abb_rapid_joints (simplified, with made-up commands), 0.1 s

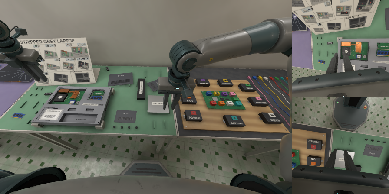R joints 104 31 -99 134 -83 80 102, 413 -99 135, 0 0 -100, 0 100 0, 30. L joints -21 125 7 110 101 -62 37, 527 555 192, 14 20 -97, 15 -97 -18, 20. Torso joints 624. Base. Camera 130 4 560, 62 2 -78, 3 -100 0
T_ROB_R: MoveAbsJ [104.1,31.0,-98.9,134.1,-82.6,80.5,101.7], v10, fine, tool0;
T_ROB_R: g_MoveTo 29.6;
T_ROB_L: MoveAbsJ [-21.0,124.8,6.6,109.5,101.2,-62.3,37.2], v10, fine, tool0;
T_ROB_L: g_MoveTo 20.2;
Set_torso [623.6];
Set_base [0.0,0.0,0.0];

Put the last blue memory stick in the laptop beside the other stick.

T_ROB_R: MoveAbsJ [104.1,31.0,-99.0,134.1,-82.7,80.5,101.8], v10, fine, tool0;
T_ROB_L: MoveAbsJ [-12.6,122.1,-0.5,107.4,99.7,-64.8,33.2], v400, fine, tool0;
